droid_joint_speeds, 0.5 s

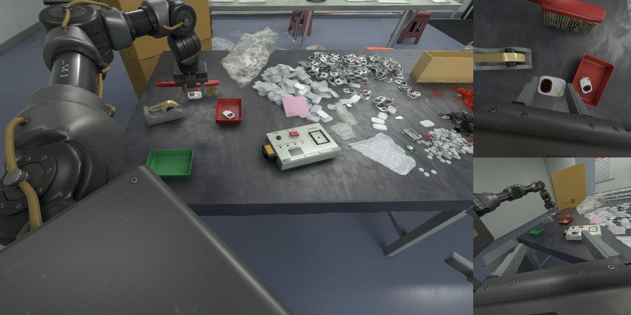R joints 33 46 -23 124 -48 21 -110, 447 -117 1001, 8 99 -7, 100 -9 -4, 110. L joints 106 70 -109 78 -78 -9 -32, 509 663 878, 19 24 -95, 78 -63 0, 53. Torso joints 641. Camera 106 54 1333, 47 45 -76, 69 -72 0

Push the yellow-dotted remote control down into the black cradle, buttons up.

[0.00, 0.00, 0.00, 0.00, 0.00, 0.00, 0.00, 0.00, -0.09, -0.23, 0.10, 0.23, 0.09, 0.06, -0.23, 0.57, 0.000]
